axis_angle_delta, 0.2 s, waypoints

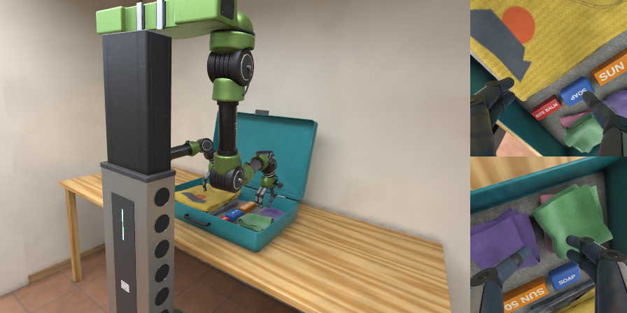R 453 -205 121, -24 1 -97, -94 23 24, 51, tips 0 -34 146, 12 33 147, -12 34 147. L 399 57 157, 0 0 -100, 73 -68 0, 99, tips 0 59 146, 12 -57 146, -12 -57 146. Base. Camera -656 -746 636, 81 54 -23, 56 -83 6

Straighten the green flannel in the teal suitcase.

right position: -1.0 0.7 -2.4; rotation: 0.12 0.90 0.41 8.5; gripper: 5.0; thumb: 0.0 0.0 0.0; index: 0.0 0.0 0.0; middle: 0.0 0.0 0.0
left position: 0.0 0.0 0.0; gripper: 10.0; thumb: 0.0 0.0 0.0; index: 0.0 0.0 0.0; middle: 0.0 0.0 0.0
base: 0.0 0.0 0.0
